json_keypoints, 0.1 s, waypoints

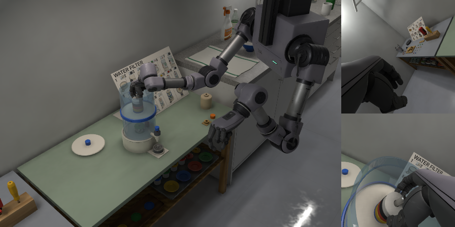R 638 -287 290, 3 1 -100, 25 -97 -1, 48, tips 14 15 124, 23 79 125, 5 78 125, -12 42 56, -28 39 51. L 495 360 437, 25 26 -93, -97 -1 -26, 24, tips 15 -27 124, 22 -67 126, 5 -66 125, -11 -40 66, -27 -38 59. Base. Camera 945 1213 1245, -25 -78 -57, -95 33 -3
{"right": {"points": [634.5, -289.1, 409.6, 629.5, -254.4, 289.8, 646.5, -320.6, 289.4], "thumb": [14.4, 14.8, 124.2], "index": [23.4, 78.6, 125.5], "middle": [5.0, 77.8, 124.9], "ring": [-11.7, 42.0, 56.0], "little": [-27.6, 39.4, 51.0]}, "left": {"points": [464.6, 329.1, 549.0, 473.2, 360.0, 431.2, 516.1, 360.3, 442.8], "thumb": [15.0, -26.9, 124.5], "index": [22.2, -66.6, 125.8], "middle": [5.0, -66.1, 125.2], "ring": [-11.3, -40.3, 65.9], "little": [-27.1, -37.8, 59.4]}, "base": [0.0, 0.0, 0.000]}

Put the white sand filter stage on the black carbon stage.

{"right": {"points": [634.5, -288.0, 410.6, 629.6, -254.2, 290.5, 646.4, -320.7, 290.7], "thumb": [14.6, 15.4, 124.3], "index": [23.3, 79.6, 125.5], "middle": [5.0, 78.7, 124.9], "ring": [-11.6, 42.0, 55.9], "little": [-27.3, 39.5, 51.0]}, "left": {"points": [464.5, 328.7, 549.0, 472.9, 360.0, 431.3, 515.8, 360.3, 442.8], "thumb": [15.1, -27.0, 124.5], "index": [22.3, -66.7, 125.8], "middle": [5.0, -66.2, 125.1], "ring": [-11.4, -40.5, 65.5], "little": [-27.3, -37.7, 59.5]}, "base": [0.1, 0.1, 0.000]}
